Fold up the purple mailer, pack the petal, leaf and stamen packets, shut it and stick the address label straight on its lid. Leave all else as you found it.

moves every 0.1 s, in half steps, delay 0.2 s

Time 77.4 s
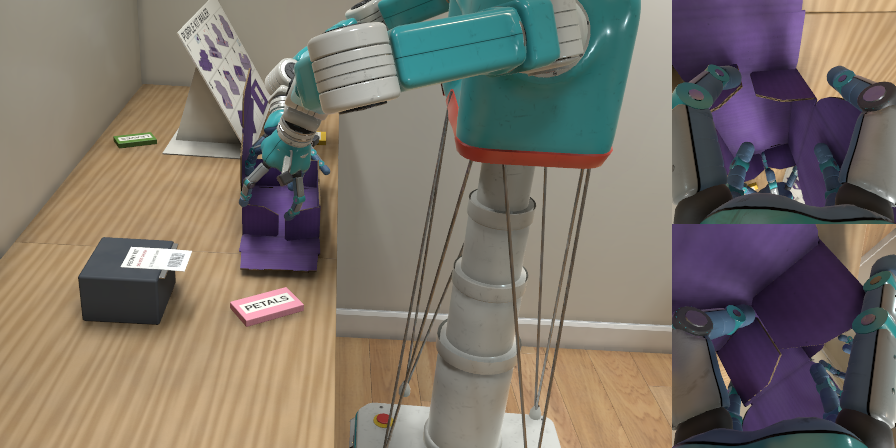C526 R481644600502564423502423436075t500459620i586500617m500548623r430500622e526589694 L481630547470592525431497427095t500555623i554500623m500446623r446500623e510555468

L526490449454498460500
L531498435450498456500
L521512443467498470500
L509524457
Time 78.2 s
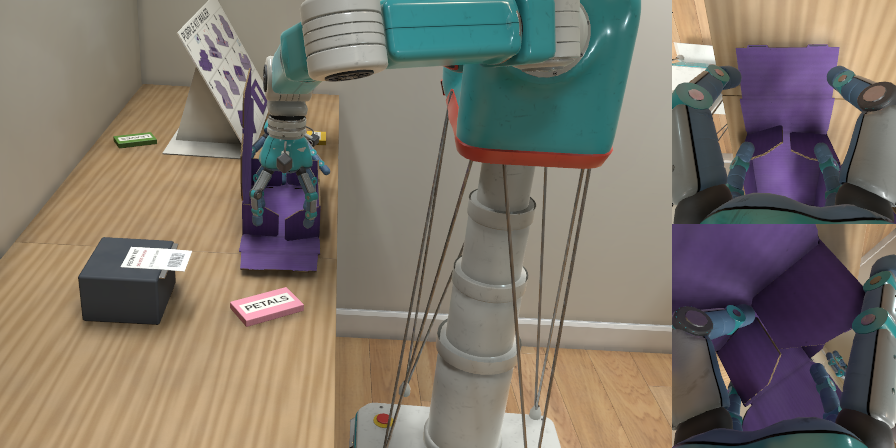C526 R481644600502564423502423436075t500459620i586500617m500548623r430500622e526589694 L488632530500599490431492428095t500555623i554500623m500446623r446500623e507548474

L500518497
L500538500
L501540517
L498530537500498500500
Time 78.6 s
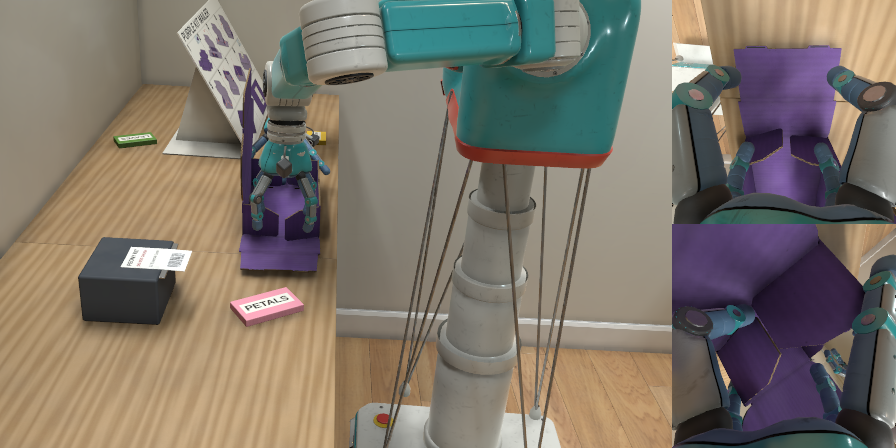C526 R481644600502564423502423436075t500459620i586500617m500548623r430500622e526589694 L488637530500599489431492428095t500555623i554500623m500446623r446500623e506551474

L498516550
L498504552
L499500554e482508545
L500498551m500497499e483502544
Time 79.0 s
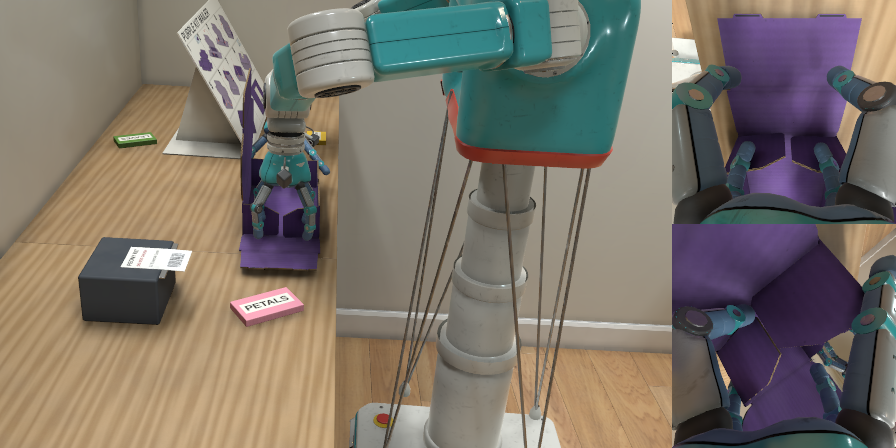C526 R481644600502564423502423436075t500459620i585500617m500548623r430500622e526589694 L488641539500599489432492427093t500555623i554500623m500448624r446500623e502556482

L500496548
L501496537m500496499
L501496502m500496499
L502496463r499500501
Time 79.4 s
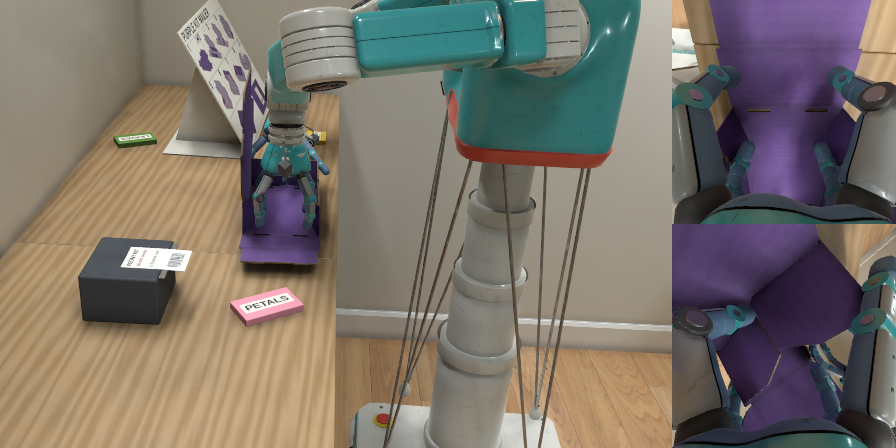C526 R481644600502564423502423436075t500459620i585500617m500548623r430500622e526589694 L487641549500599489432492427094t500555623i554500623m500447623r446500623e499557491

L502496432503500500500
L503494414508500501500
L504484408528500501500m500499500
L505474409547500501500m500501500
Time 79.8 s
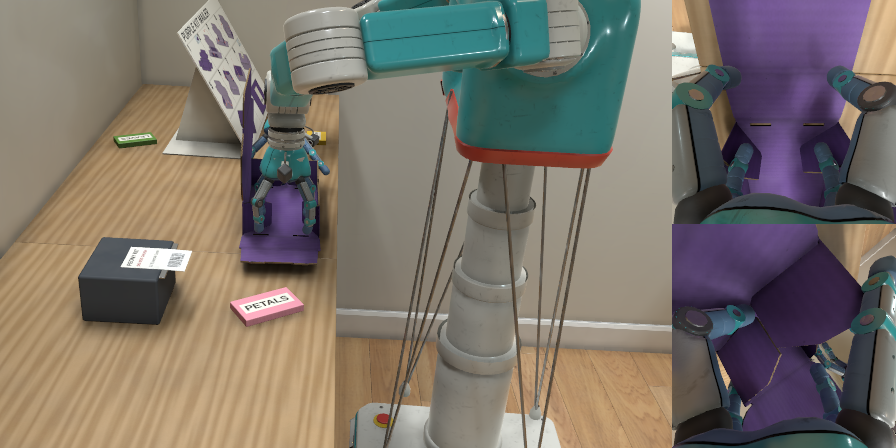C526 R481644600502564423502423436075t500459620i585500617m500548623r430500622e526589693 L488641537500600492432494427097t500555623i554500623m500444622r445500624e504555479

L505472425547502501500r501500499
L502478448537502502500
L499486476521500501500m500501501
hold
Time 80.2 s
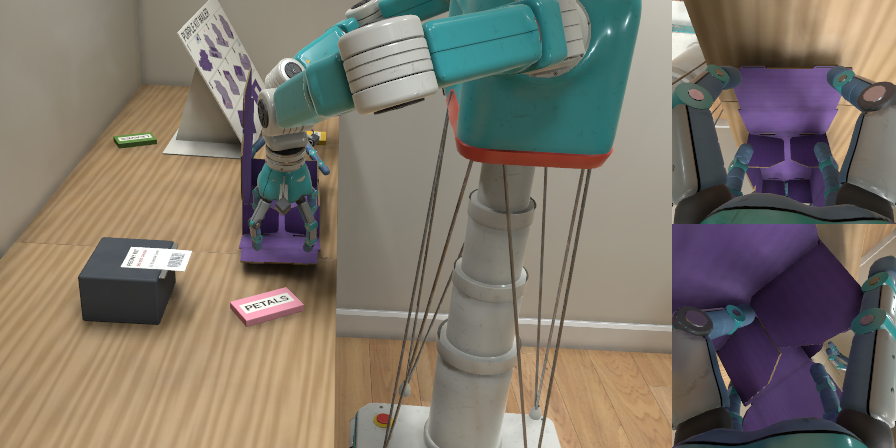C526 R481644600502564423502423436075t500459620i585500617m500548623r430500622e526589693 L489636522499597524431517429096t500555623i554500623m500445622r446500623e522551454

hold
L500498500500500500500m500501500
L500498500
L500502500
L501520502e492506506
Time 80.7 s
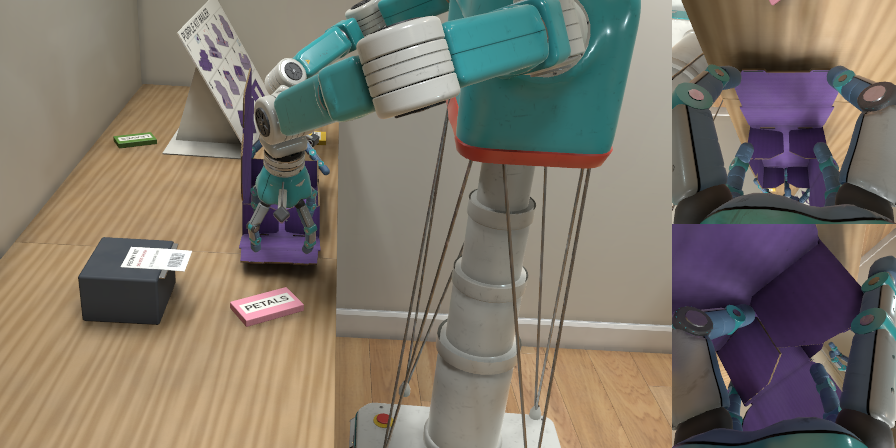C526 R481644600502564423502423436075t500459620i585500617m500548623r430500622e526589693 L488635521499596527431519430096t500555623i554500623m500446623r446500623e524551453

L501538502
L500542503
L498538501
L501532502
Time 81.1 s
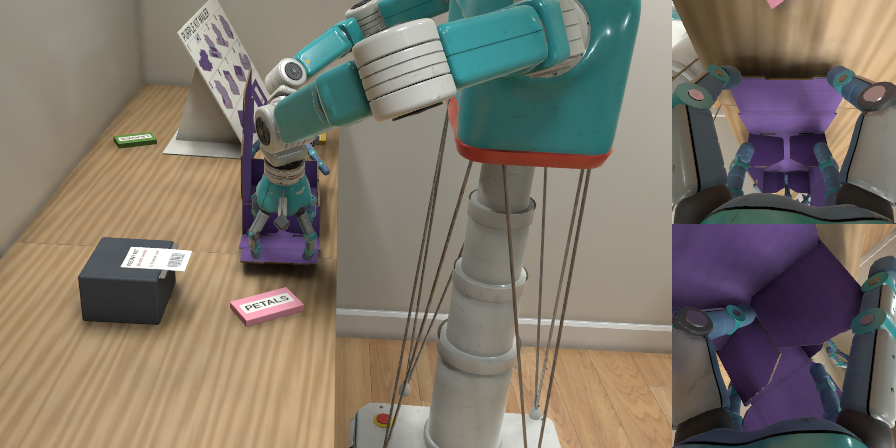C526 R481644600502564423502423436075t500459620i585500617m500548623r430500622e525589694 L488641522499596527431519430095t500555623i554500623m500446623r446500623e522554454

L501526502
L500514510
L498500517
L498484517
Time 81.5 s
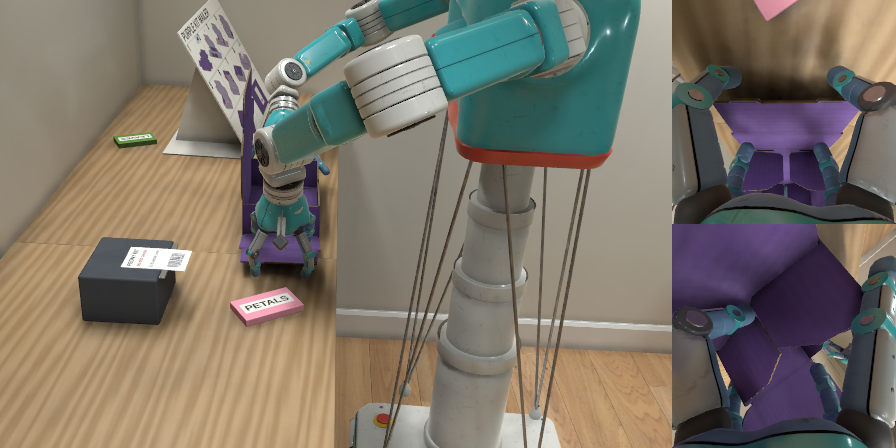C526 R481644600502564423502423436075t500459620i585500617m500548623r430500622e525589694 L488648522499596527432519430095t500555623i554500623m500446623r446500623e521558456

L500470513
L501458514
L500452523t500499500
L498454530
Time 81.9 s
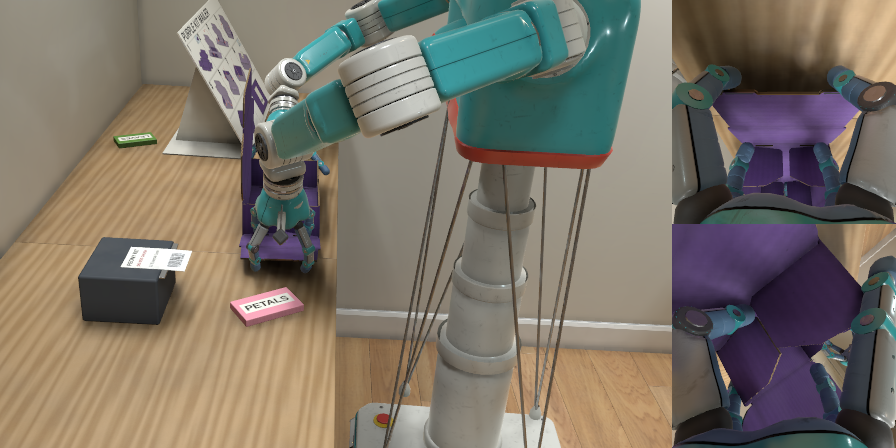C526 R481644600502564423502423436075t500459620i585500617m500548623r430500622e525589694 L488644526499596527432519430095t500555623i554500623m500446623r446500623e520556457

L498462537
L499476541e479490522
L501490540e477500526
L499498524t500498500e485502517
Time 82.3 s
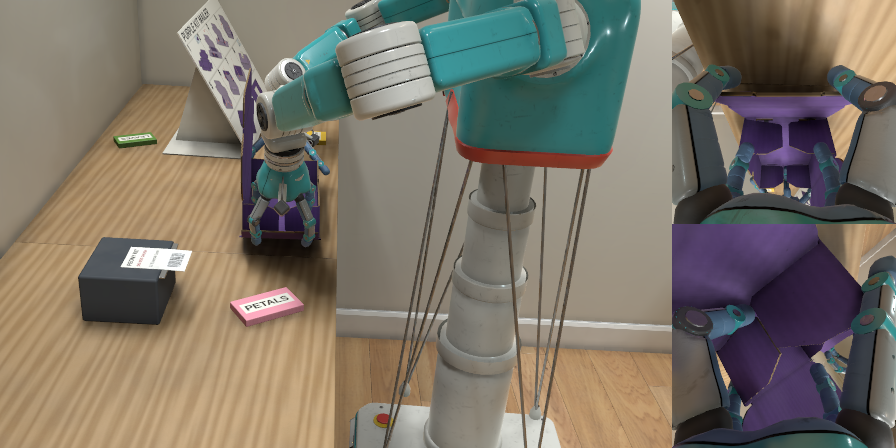C526 R481644600502564423502423436075t500459620i585500617m500548623r430500622e526589694 L488635532499596527432519429096t500555623i554500623m500446623r446500623e517553460

L501500507
hold
hold
L500498500
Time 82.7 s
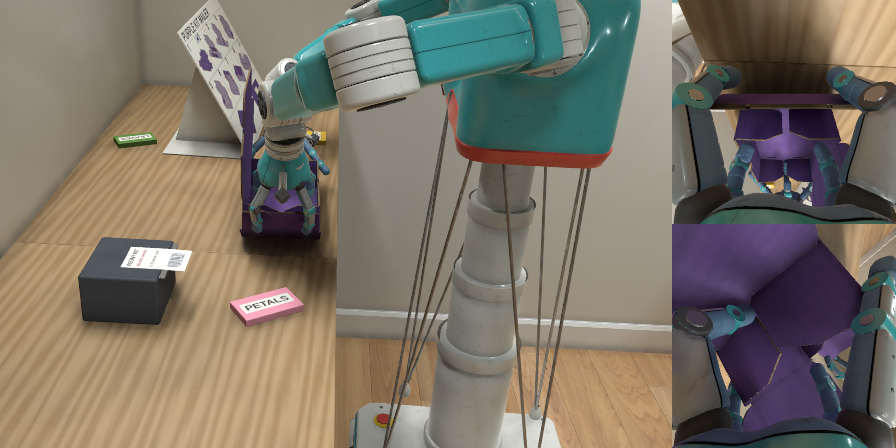C526 R481644600502564423502423436075t500459620i585500617m500548623r430500622e525589694 L488635536499596527432519430094t500554623i554500623m500446623r446500623e515553462

hold
L500494510503500500500t500499501
L499490528506500501500
L499484544507500499500
L497476551507500499500
L498474552508500501500
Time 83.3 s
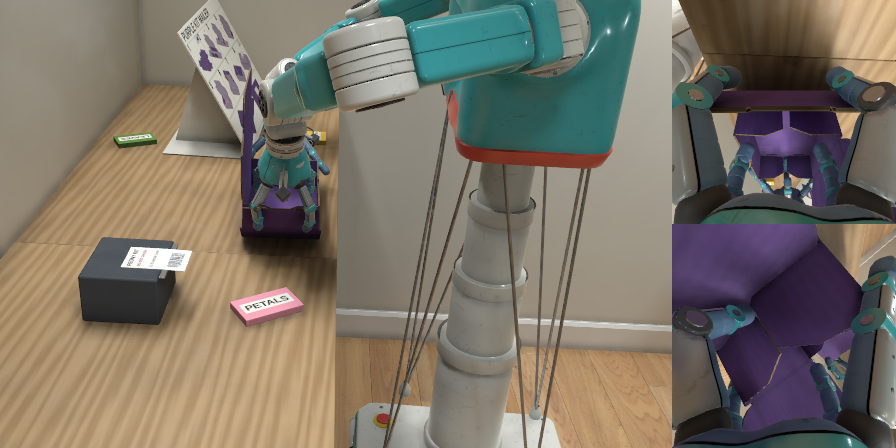C526 R481644600502564423502423436075t500459620i585500617m500548623r430500622e525589694 L488634540499595530432521430094t500554624i554500623m500446623r446500623e513554464

L498476550508500501500
L500482546506502501500
L500488538506500501500t500500499
L498492527
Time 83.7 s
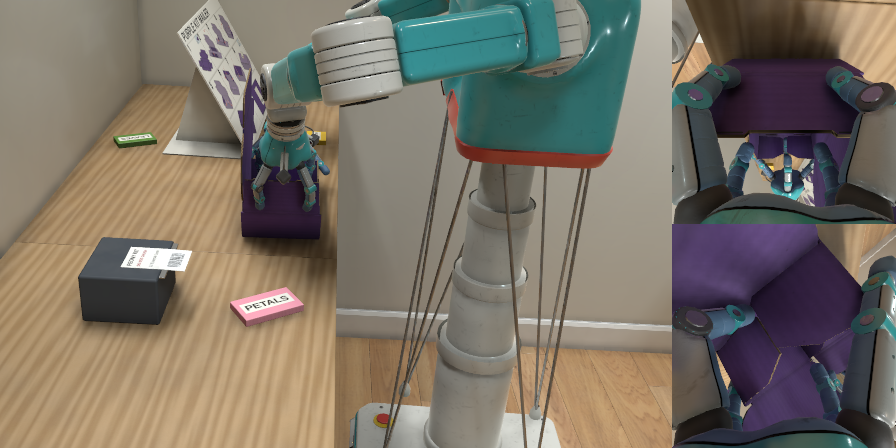C526 R481644600502564423502423436075t500459620i585500617m500548623r430500622e525589693 L487629551499594535432525431094t500554624i555500623m500446623r446500623e509554469

L499494511503500500500
L500496503
L502498499
hold
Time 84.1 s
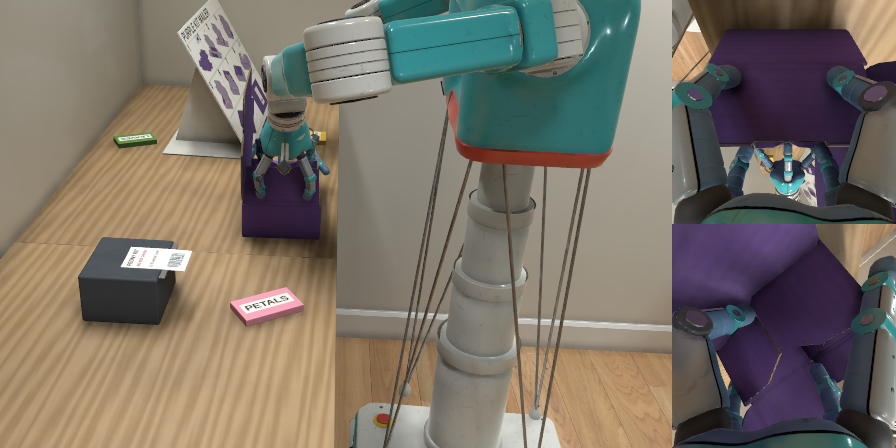C526 R481644600502564423502423436075t500459620i585500617m500548623r430500622e525589693 L487628556499593537432526432095t500554623i555500623m500446623r446500623e508555471

L501496492m500508500r509500500
L501492479m500512500r513500500
L501490469m500512500r513500500e514482479
L503488465m500512500r511500500e517484476
